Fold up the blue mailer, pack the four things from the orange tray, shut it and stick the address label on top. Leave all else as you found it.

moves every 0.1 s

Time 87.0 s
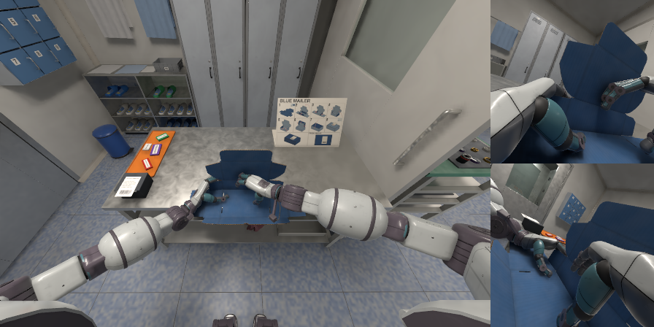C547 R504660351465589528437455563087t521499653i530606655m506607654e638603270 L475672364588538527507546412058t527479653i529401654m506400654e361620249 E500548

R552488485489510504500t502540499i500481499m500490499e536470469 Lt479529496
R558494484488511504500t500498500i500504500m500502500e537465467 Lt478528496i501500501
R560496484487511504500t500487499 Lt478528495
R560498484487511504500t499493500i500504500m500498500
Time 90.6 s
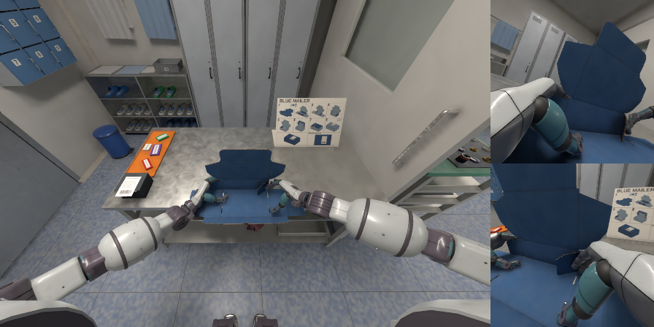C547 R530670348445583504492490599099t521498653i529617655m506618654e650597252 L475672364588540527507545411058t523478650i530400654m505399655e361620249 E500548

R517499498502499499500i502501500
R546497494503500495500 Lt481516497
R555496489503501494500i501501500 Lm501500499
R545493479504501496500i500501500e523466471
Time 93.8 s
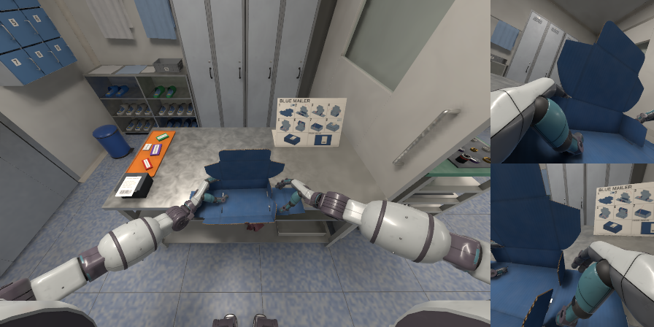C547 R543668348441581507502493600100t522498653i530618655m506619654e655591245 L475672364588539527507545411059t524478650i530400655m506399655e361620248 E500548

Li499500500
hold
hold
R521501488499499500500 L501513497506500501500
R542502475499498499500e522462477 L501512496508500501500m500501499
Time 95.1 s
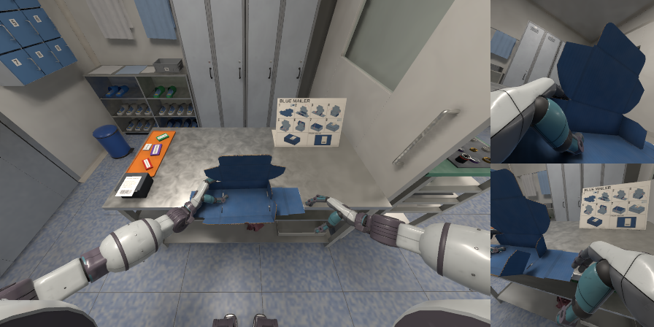C547 R577671325440580504497493600100t522498654i530618655m506619654e667565224 L475671364588537530507553416058t524479651i529400654m506400654e362621249 E500548

R513511491500500505500 Li502498500
R514511489499500504500
R513513491500500504500
R505527494501499506500
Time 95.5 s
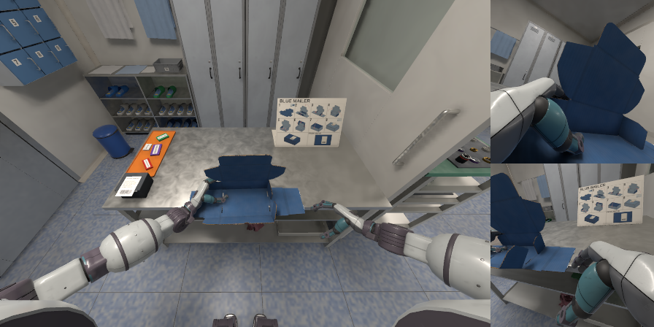C547 R582675321435576504497493600100t522498654i530618655m506619654e666568218 L475671364588536530507553416059t525479651i530399654m506400654e362621248 E500548

R494541497502499508500 Li501499501
R478535500502500506500
R467518500
R472492500500500498500
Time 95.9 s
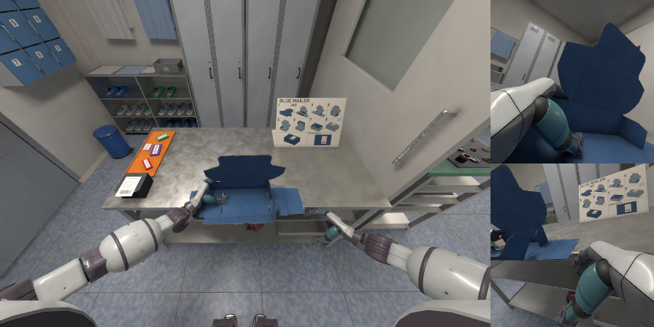C547 R574688320429570506497489599100t522498654i530618655m506618655e660585215 L475671364588537530507553416059t524479651i530398655m506400654e361621249 E500548

R483472501500500496500 Li501501500
R490463503500501493500
R487464505502503492500
R482466508505505490500e501497491 Li500501499
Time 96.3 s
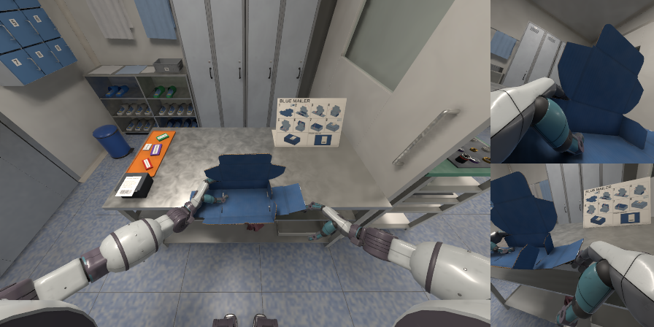C547 R569674321436576508499488599100t522498654i530618655m506618654e663579214 L475671364588536531507553416059t525479651i530399655m506400654e362621248 E500548

R477470508508506488500e495512486
R471472508512507485500e484535476
R466476507516509483500e472555469
R466484503517511482500e464563473
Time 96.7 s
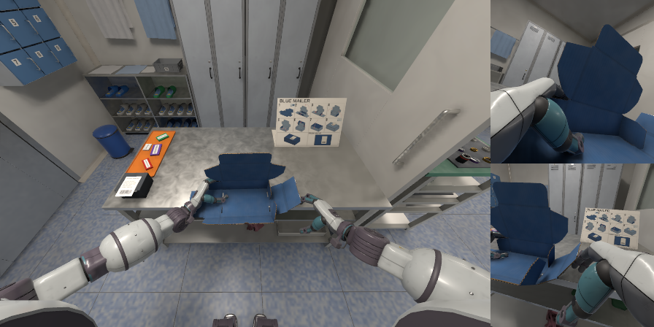C547 R558663324455585527505472596100t522498654i530618655m506618654e657591205 L475671364588537530507553416059t525479651i530400654m506400654e361621249 E500548

R466488501517512482500e457566477
R465492499516513483500e447570476 Li501499501
R465493499515513483500
R461495498512513482500e434565487
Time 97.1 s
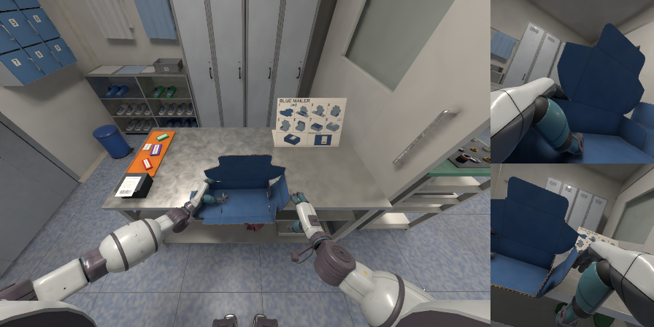C547 R546658325485583553513449585101t522498654i528619654m506618654e635619195 L475670363588537531507553416060t525479651i530399655m506400654e361621248 E500548

R455497496509514482500e435559506
R455500502505510484500i507496502e441550514
R464500515501504487500i509495502e453537517
R474501523497499491500i511495502 Lt487517498
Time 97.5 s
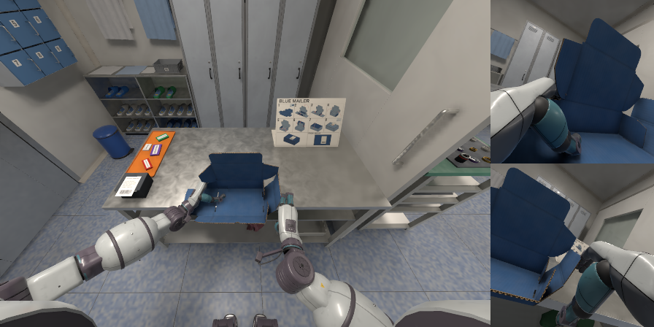C547 R536655327507578563521437575101t522498654i520621653m505618654e613638196 L472669364588538529505553416059t519477650i529395655m506400654e359619250 E500548

R478502526i513495502 Lt489517498i501505500m500499501
R478502527495495492500i515495502 Li502507500
R476502527493494491500i516494503 Lt491520498i503509500
R472502527490493490500i517494503 Lt493521499i504511501
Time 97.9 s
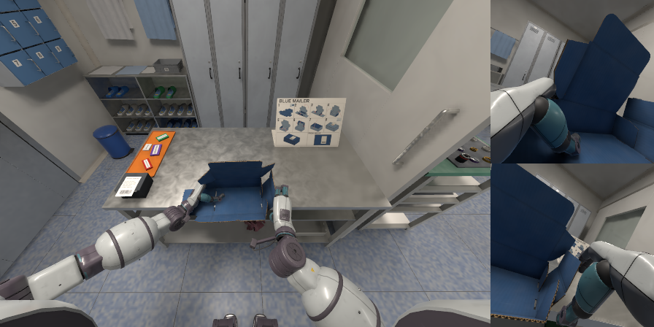C547 R531655335505579561521439577100t522498653i531617655m505618654e606643203 L473670364588537529506554416062t519480650i530396654m506398655e359619250 E500548

R480498525487494492500i507496501e491510546 Li502508500
R489498515489495496500i505498500 Lt490515498m499501499
R496499506i501500500 Li501508500
Ri501503499 Lm499502499
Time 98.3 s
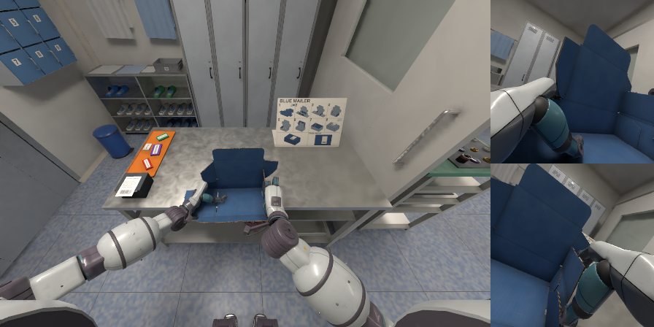C547 R527654341507585551514448584098t521497653i535613656m506618654e604646215 L473670364587538530505554416063t523482650i531399654m506399654e360620249 E500548

Ri500503499 Li500507501
R498502502499498499500i500504499
R504503496500494500500 L505518497502499499500t488513498
R512504487501488501500i501505499 L501519500498499499500
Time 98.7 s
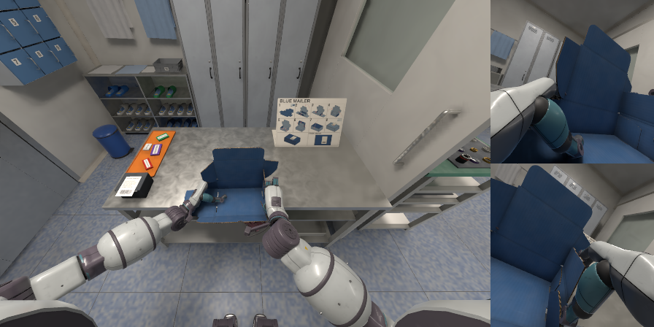C547 R527655340505586552511448585100t521497653i533616655m506618654e607644214 L474670364588538529505553415063t523483650i530400655m506400654e361619249 E500548

R513505478503487502500i500503500 L500520501495499499500m500500501
R510505472504492501500i497501500e534475472 L501520500494499498500
R503506470504498500500i496499500 L501520499494499497500t486512498
R498506473504503500500 L501521498493500497500t486511498i500498500
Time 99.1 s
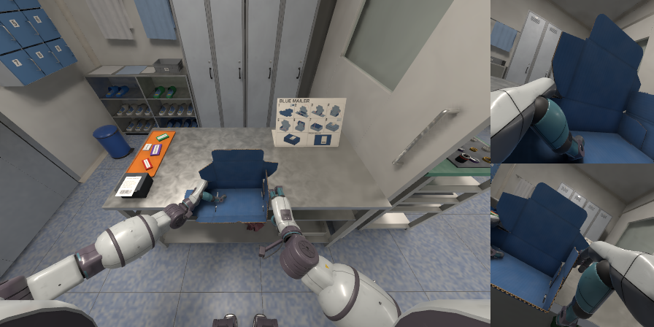C547 R530656329498583556502444583101t521497653i531619655m506618654e619635204 L472671366586543527505545411062t524484650i531406655m506398655e359619250 E500548

R494504480504510499500 L502520498495500496500t485511498i500497500
R491503490503516498500 L502520497497500496500i499496500m500502500
R488502496502519498500e440530483 Li499496500
R487502499501519497500 Lt484511499
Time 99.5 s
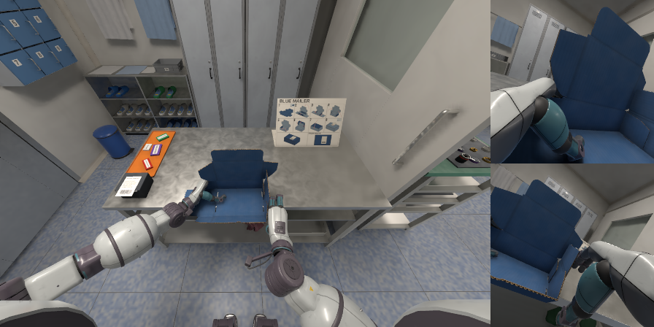C547 R528657323510580560517440578101t522497653i530618654m506618654e602643192 L472671366586545525505541409064t524484649i530402655m506399655e359619249 E500548

R490502500500514497500 Li500497500
hold
hold
R500501503500500500500 Lm500502500
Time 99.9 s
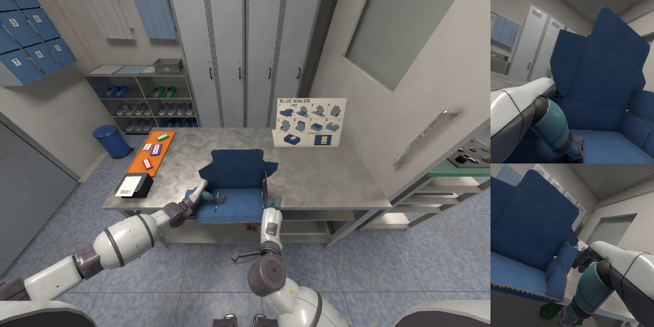C547 R526657322520579558526439575101t522497653i530619654m506618654e590647190 L473671366586545525505541409065t524484650i530399655m506399655e359619249 E500548

hold
Ri501499501 Lm500502499
R493500502
R485499502499502500500 Lt483511498
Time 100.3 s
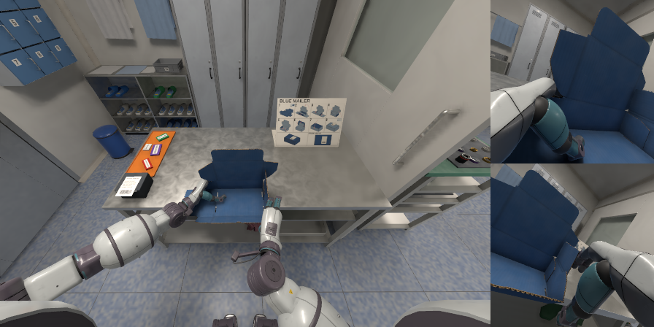C547 R525656322519579558526439575101t522497653i530618655m506618654e589648190 L472671366586545525505541409064t524484650i530399655m506400654e359619249 E500548

R485499509
R491498518498499500500
R496499523497496500500e501505522
R496500526496495500500i504501500e503504525
